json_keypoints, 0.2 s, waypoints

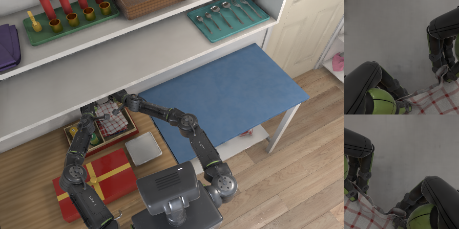R 787 -12 972, 48 28 -83, 84 14 53, 0, tips 14 38 124, 22 50 125, 4 49 125, -12 47 122, -28 90 109. L 786 76 969, 48 -28 -83, -84 14 -53, 0, tips 15 -38 126, 22 -52 126, 4 -52 126, -12 -47 121, -27 -49 110. Base. Camera -190 92 2206, 49 -23 -84, -48 -88 -4
{"right": {"points": [729.0, -45.4, 1072.0, 778.3, -13.1, 967.0, 795.0, -10.4, 977.6], "thumb": [14.1, 37.7, 124.2], "index": [21.8, 49.6, 125.4], "middle": [3.5, 48.7, 124.9], "ring": [-12.5, 46.6, 121.9], "little": [-27.9, 90.2, 108.9]}, "left": {"points": [728.6, 110.3, 1068.9, 777.3, 77.8, 963.6, 794.1, 75.0, 974.1], "thumb": [15.5, -37.8, 126.3], "index": [22.0, -51.7, 126.0], "middle": [4.0, -52.1, 126.0], "ring": [-12.3, -46.6, 121.2], "little": [-27.3, -48.8, 109.5]}, "base": [0.0, 0.0, 0.000]}

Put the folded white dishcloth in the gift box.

{"right": {"points": [727.2, -46.4, 1062.0, 776.1, -13.7, 956.9, 792.8, -10.8, 967.5], "thumb": [16.8, 51.8, 119.4], "index": [20.3, 40.5, 121.6], "middle": [3.9, 45.8, 123.6], "little": [-27.6, 90.3, 109.0]}, "left": {"points": [725.1, 109.4, 1058.0, 773.9, 77.3, 952.7, 790.7, 74.7, 963.2], "thumb": [16.4, -59.3, 119.1], "index": [20.4, -41.2, 122.2], "middle": [4.4, -46.1, 123.0], "ring": [-12.3, -46.4, 121.1], "little": [-27.1, -49.6, 109.5]}, "base": [-0.1, -0.1, 0.000]}
